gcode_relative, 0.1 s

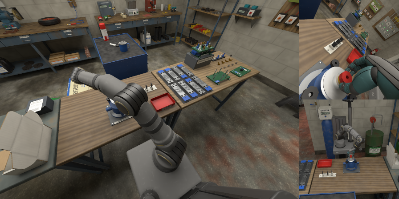R 493 141 183, 0 0 -100, -4 -100 0, 27, tips 13 25 105, 20 65 106, 5 65 106. Base. Camera 8 125 659, 56 -28 -78, -45 -89 0

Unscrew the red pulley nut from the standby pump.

G91 G1 X0.0 Y0.0 Z0.0 A0.0 B0.0 C0.0 S39.9
M100 (thumb) 0.0 -2.4 -0.9
M100 (index) 0.1 -0.5 -1.0
